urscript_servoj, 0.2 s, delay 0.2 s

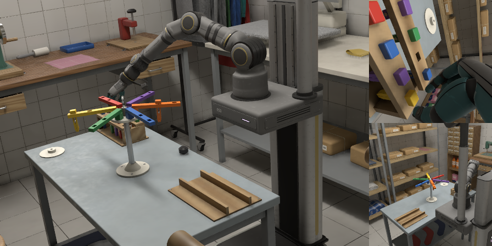R joints 75 61 17 69 42 19 -120, 381 -537 108, 1 -49 -87, 100 3 -1, 15, tips 13 20 104, 13 59 105, 5 36 62. Torso joints 581. Base. Camera 1199 1418 775, -48 -81 -35, -84 54 -9
servoj([1.3094, 1.0612, 0.2890, 1.2026, 0.7350, 0.3389, -2.0911])
rq_move(206)
set_thumb([0.013, 0.020, 0.104])
set_index([0.013, 0.059, 0.105])
set_middle([0.005, 0.036, 0.062])
set_torso([0.581])
set_base([0.000, 0.000, 0.0000])

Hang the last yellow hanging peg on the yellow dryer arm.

servoj([1.3348, 1.1261, 0.3371, 1.1802, 0.7420, 0.2936, -2.1438])
rq_move(207)
set_thumb([0.013, 0.019, 0.104])
set_base([0.000, 0.000, 0.0003])
